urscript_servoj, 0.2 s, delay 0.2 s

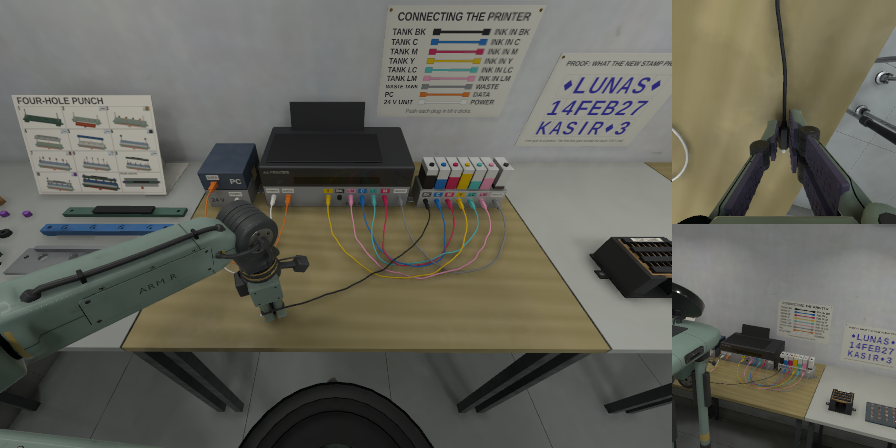R joints -94 105 91 139 -99 -78 -154, 518 133 34, 0 0 -100, -94 -35 0, 11. Torso joints 618. Base. Head 0 45. Camera 238 0 569, 71 0 -71, 0 -100 0
servoj([-1.6436, 1.8405, 1.5932, 2.4203, -1.7321, -1.3535, -2.6883])
rq_move(232)
set_torso([0.618])
set_base([0.000, 0.000, 0.0000])
set_head([-0.0001, 0.7866])

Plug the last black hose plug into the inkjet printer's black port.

servoj([-1.4450, 1.8568, 1.4801, 2.2503, -1.8499, -1.4610, -2.2723])
rq_move(255)
set_base([0.000, 0.000, -0.0001])
